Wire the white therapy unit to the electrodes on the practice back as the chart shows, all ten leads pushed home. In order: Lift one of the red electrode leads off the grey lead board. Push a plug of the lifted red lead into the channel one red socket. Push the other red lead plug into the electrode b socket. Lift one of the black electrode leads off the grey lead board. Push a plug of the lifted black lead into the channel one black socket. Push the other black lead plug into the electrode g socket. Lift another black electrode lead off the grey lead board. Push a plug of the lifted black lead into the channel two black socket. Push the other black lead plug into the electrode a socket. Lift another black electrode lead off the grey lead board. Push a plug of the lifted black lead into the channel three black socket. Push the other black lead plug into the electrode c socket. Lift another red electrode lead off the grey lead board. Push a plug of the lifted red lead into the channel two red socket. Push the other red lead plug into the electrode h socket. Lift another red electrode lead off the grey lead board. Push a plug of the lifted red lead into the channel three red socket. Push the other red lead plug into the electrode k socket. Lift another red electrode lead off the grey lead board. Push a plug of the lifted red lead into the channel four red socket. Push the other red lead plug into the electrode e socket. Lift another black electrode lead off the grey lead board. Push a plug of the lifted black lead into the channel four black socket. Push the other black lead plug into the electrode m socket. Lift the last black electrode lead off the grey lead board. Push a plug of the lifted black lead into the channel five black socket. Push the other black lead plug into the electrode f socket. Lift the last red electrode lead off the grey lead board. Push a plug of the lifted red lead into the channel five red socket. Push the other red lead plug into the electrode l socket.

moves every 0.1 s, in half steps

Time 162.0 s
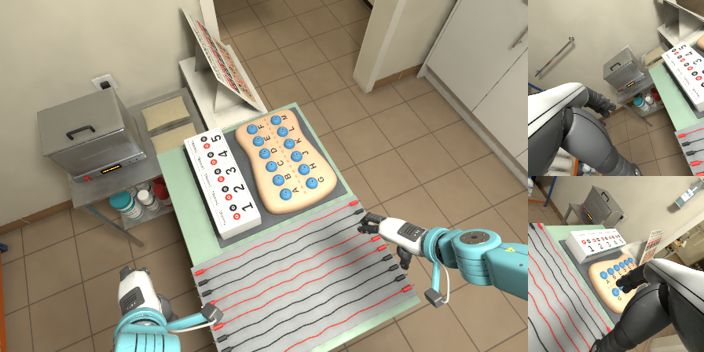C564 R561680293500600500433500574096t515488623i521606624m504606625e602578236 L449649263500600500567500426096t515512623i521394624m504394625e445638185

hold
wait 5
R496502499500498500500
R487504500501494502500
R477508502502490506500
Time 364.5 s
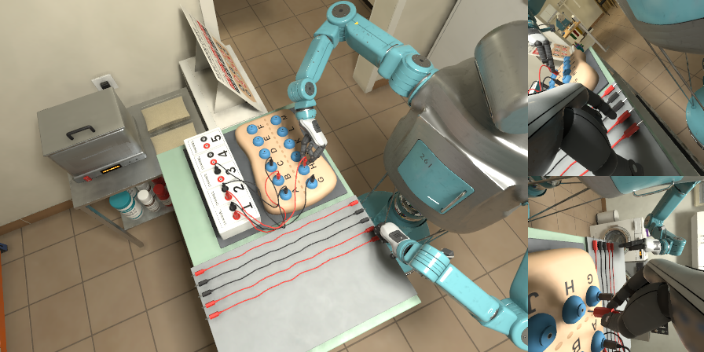C564 R527731378464580453575495434000t515536624i517557625m507545562e557679476 L585748312500600500540500408050t515497625i515409626m507456574e650722255

R500508500 L501548502
R500508500503500501500 L500538500
R500508500 L500524500
R500508500 L502512499
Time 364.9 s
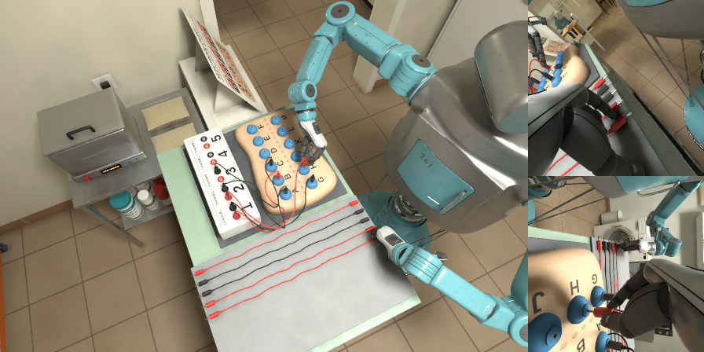C564 R527733378463581454575497434000t515536624i517557625m507545562e556678475 L585757313500600500540500408050t515497625i515409626m507456574e653725257

R500506500 L507504489
L511500477
L511500471
L512500473
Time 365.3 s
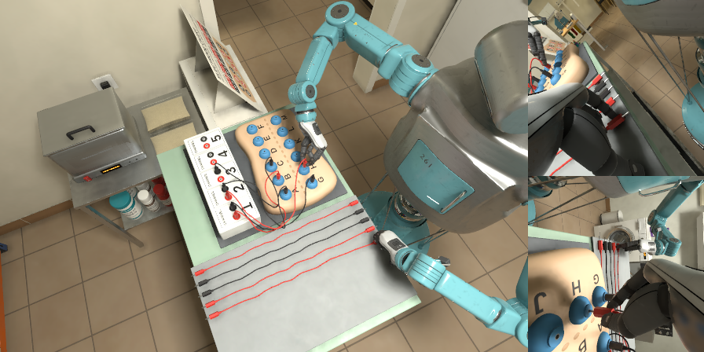C564 R527734378463581454575497434000t515536624i517557625m507545562e556678475 L587757309500600500540500408050t515497625i515409626m507456574e656723255

L506496485
L500492500
L498492505
Rt504522491
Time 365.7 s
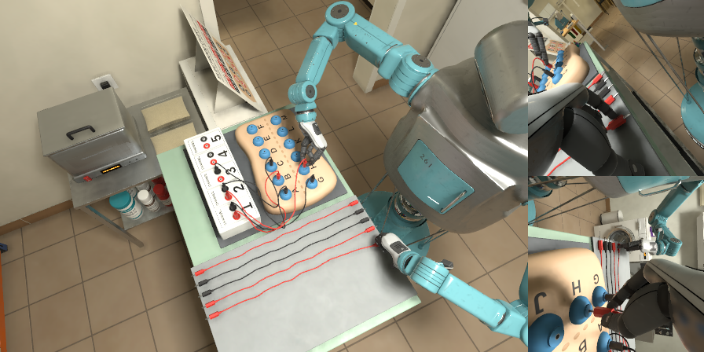C564 R527734378463581454575497434000t515536624i517557625m507545562e556678475 L587756307500600500540500408050t515497625i515409626m507456574e657722254

hold
hold
R498508501t505529487i505472486 L496500514502510499500t500498498i500505494
R499516503498500501500t505530486i505470484 L493500530502520499500t500493493i500510486
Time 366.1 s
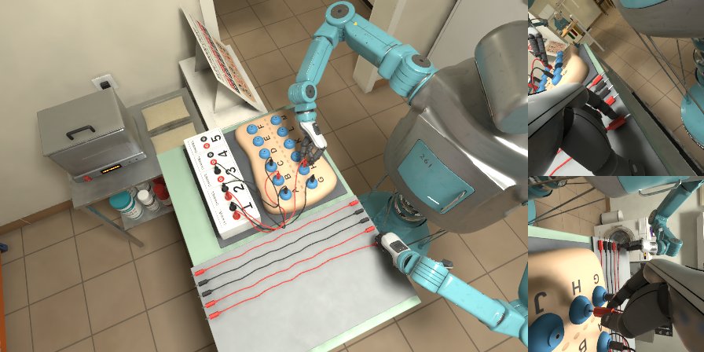C564 R527734378463581454575497434000t515537624i516557625m507545562e556678475 L587756308500600500538500407049t515497624i515410625m507456574e656723254

R499520503t505531486i506470484 L492500537500524500500t501489484i501512482
R499520503 L493502534500522500500t500490484i501510487
R498522501 L496510520500514500500t501491488i502510494
R496524501 L498520507t501489495i501510499
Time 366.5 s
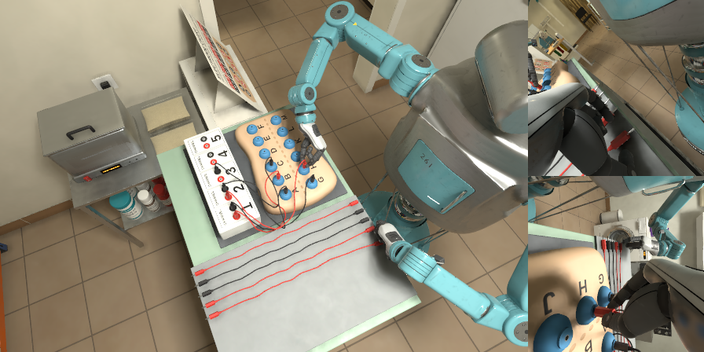C564 R527737378463580453575496434000t514537624i516557625m507545562e556678475 L586757315500600500524500403029t516484608i516425608m507456574e649724257

R497518503 L498526501t501490498i500505500
R497516503t505531485 L498524501t501490499i500505500
R498508501 L498518501t500501500i500501500
R499502498 L497510499t500499499i501507498m500500498
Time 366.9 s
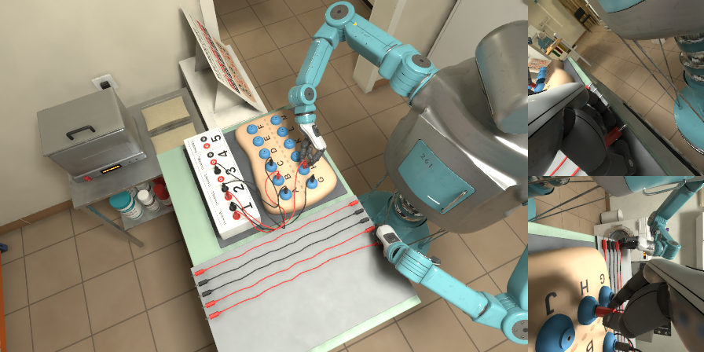C564 R527737378463580453575496434000t513538624i516558625m507545562e556678475 L586761315500600501523501403015t517474606i517432608m507456574e650726258

R499502498 L497504499t500503500i500502500m500500501
L500502500t500497500
Lt500499500i500500501m500500501
Lt501493498i501506498m500500498
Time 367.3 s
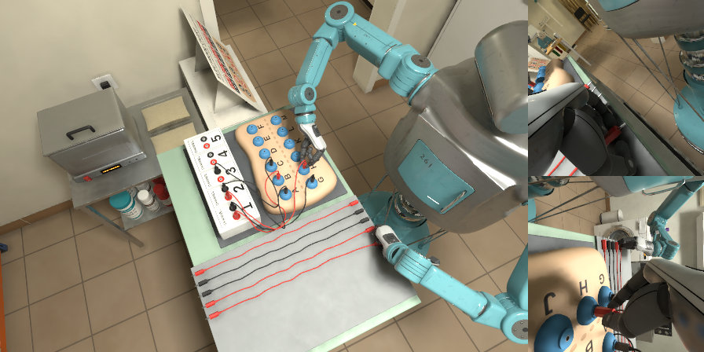C564 R527737378463580453575496434000t514537624i516558625m507545562e556678475 L586762315500600500524500403014t517474606i518435607m507456574e650726258

Rt503523490i504476489 Lt501489496i502511495m500500497
Rt501508497i501491497 Lm500500497
Rt500499500i500501500 Lt501492498i501507498m500500497
Rt500499500i499501500 Lt500496499i500504500m500500497
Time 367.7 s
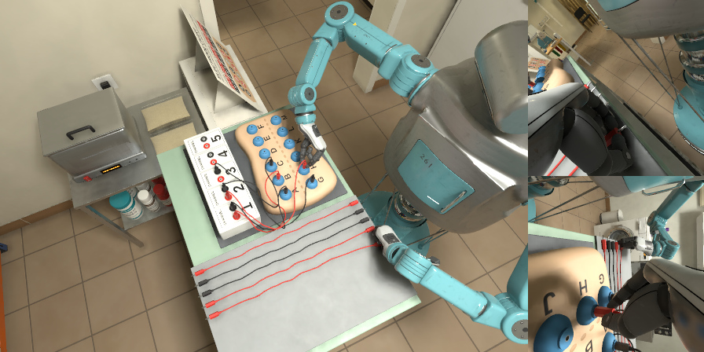C564 R527737378463580453575496434001t514536624i516559626m507545562e556678475 L586762315500600500524501403002t518466604i519442604m507456571e650726258

Rt500498500i500502500 Li501505500m500500497
Rt500498500i499502500 Lt501494498i501507498m500500497
Rt500494500i499505499m500500502 Li502508497m500500497
Rt501489500i499510499 Lt501494498m500500497
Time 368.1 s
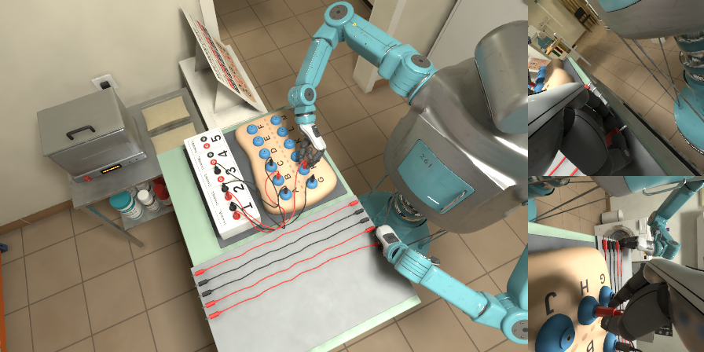C564 R527738378463580454575497434005t514533624i515562626m507545563e555678475 L586762315500600501524501403001t518465604i519442607m507456567e650726258

Rt501491500i500508500m500500505 Li501509496m500500497
Rm500497506 Lm500500497
Rm500498508
Rm499500507
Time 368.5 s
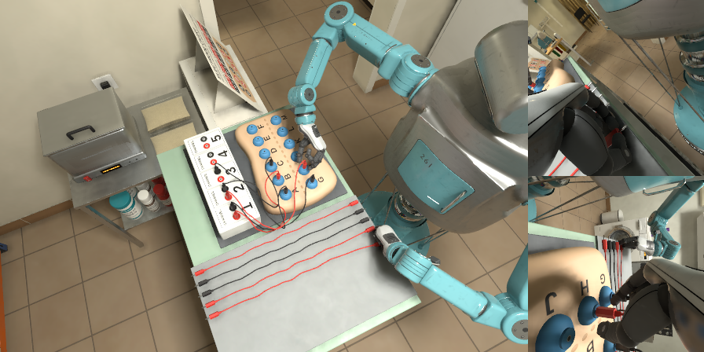C564 R527738378463580454575497434016t515525624i515570626m507542569e555678475 L586762315500600501524501403001t518465605i518442607m507456564e650726258

Lm500499499
R500498500m500501502
R500494500m500500501
R501490502
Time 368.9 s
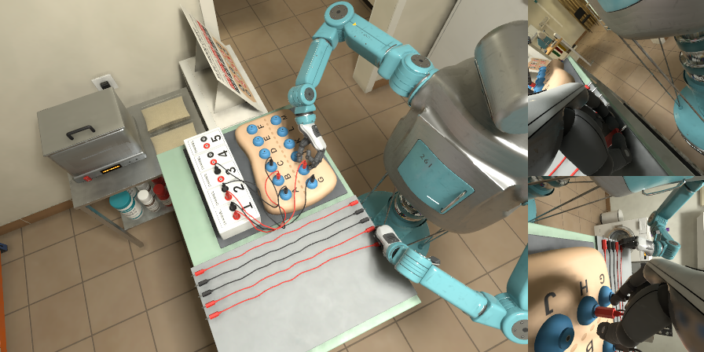C564 R527737378463580454575496434017t515524624i515570626m506543574e556678475 L586762315500600501523501403001t518465605i518443607m507455563e650726258

R503486503
R503480503 L500500500
R503474503 L499494498
R504468505 L497484499
